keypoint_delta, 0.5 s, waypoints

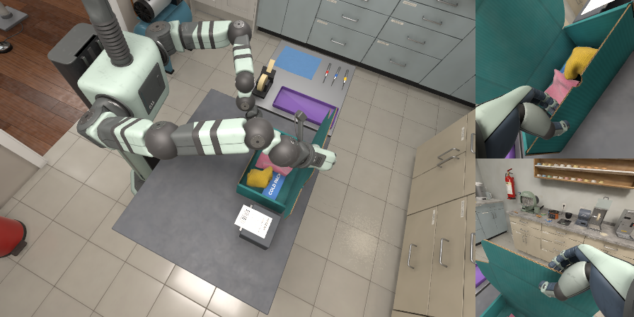R 266 586 320, 27 76 59, 90 1 -43, 25, tips 13 20 104, 17 58 105, 4 56 105, -10 58 102. L 139 853 502, 0 100 0, -83 0 55, 20, tips 13 -23 105, 17 -55 105, 3 -57 105, -10 -56 102. Base. Camera 929, 5 89 44, 100 -5 0

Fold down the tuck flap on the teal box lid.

R500500500512500494488500506t500506500i500493500m500490500r500492500 L500500500513500491487500508t500492500i500509500m500508500r500510500 B500500500
